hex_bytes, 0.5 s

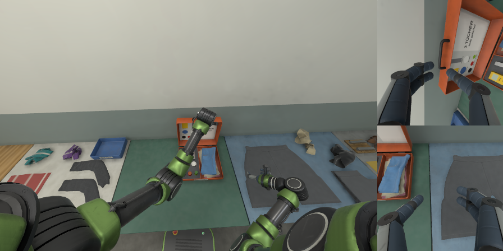R 417 780 304, 5 76 65, 99 -11 4, 65, tips 0 -42 145, 12 40 147, -12 40 147. L 80 604 583, -4 54 84, 3 84 -54, 24, tips 0 21 145, 12 -20 147, -12 -20 147. Base. Camera 1017, 0 74 67, 100 0 0

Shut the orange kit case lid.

8008008008008008007C5800800800800800800800800800818796A5E6457F57F1CF5800800800800800800800800800800800800
